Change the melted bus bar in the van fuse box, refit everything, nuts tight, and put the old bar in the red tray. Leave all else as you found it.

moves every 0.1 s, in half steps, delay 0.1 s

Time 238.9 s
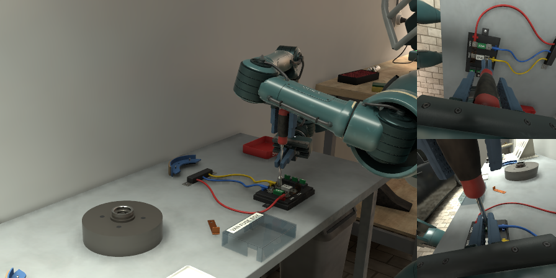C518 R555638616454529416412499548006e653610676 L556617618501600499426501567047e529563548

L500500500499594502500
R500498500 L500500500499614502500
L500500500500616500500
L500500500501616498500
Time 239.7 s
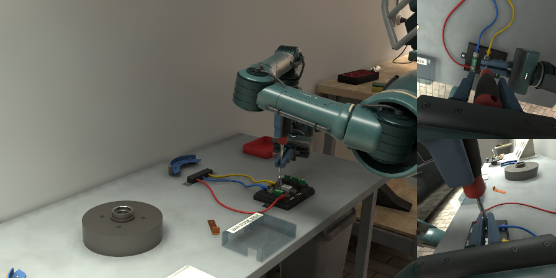C518 R555638616454529416412499548006e653610676 L556617618500600499567501574047e528569549

L500500500500616500500
L500500500500616500500e498504499
L500500500500616500500
L500500500500618500500
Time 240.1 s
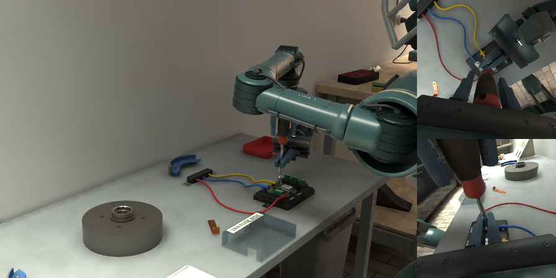C518 R555637616454529416412499548006e653609676 L556617618500600499600500495047e528571550

L500500500498618499500
L500500500498618499500
L502500501501616498500
L500500500501618498500
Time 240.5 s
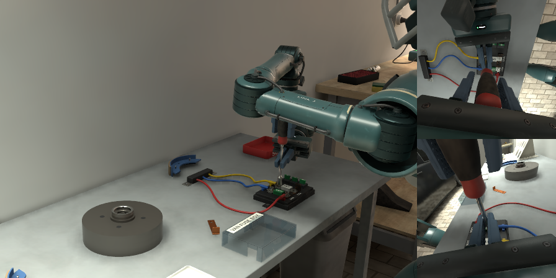C518 R555638616454529416412499548006e653609676 L556617618500600499559499419047e528572550

L500500500500616500500
L500500500500616500500
L500500500500616500500
L500500500500616500500
